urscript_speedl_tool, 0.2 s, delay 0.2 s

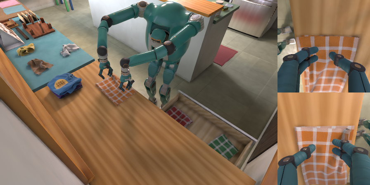R -268 914 1003, -2 100 -4, 71 4 70, 39, tips 0 -28 145, 12 28 146, -12 28 146. L -102 911 857, -5 100 -5, -73 -7 -68, 25, tips 0 21 145, 12 -21 146, -12 -21 146. Base. Camera 1761, 0 74 67, 100 0 0

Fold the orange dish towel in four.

speedl(in_tool([-0.001, -0.006, 0.047, -0.05, -0.01, 0.01]), a=5) # right
rq_move(175) # right
set_thumb([0.000, 0.000, 0.000]) # right
set_index([0.000, 0.000, 0.000]) # right
set_middle([0.000, 0.000, 0.000]) # right
speedl(in_tool([0.000, 0.009, 0.044, 0.00, 0.00, 0.00]), a=5) # left
rq_move(197) # left
set_thumb([0.000, 0.000, 0.000]) # left
set_index([0.000, 0.000, 0.000]) # left
set_middle([0.000, 0.000, 0.000]) # left
set_base([0.000, 0.000, 0.00])
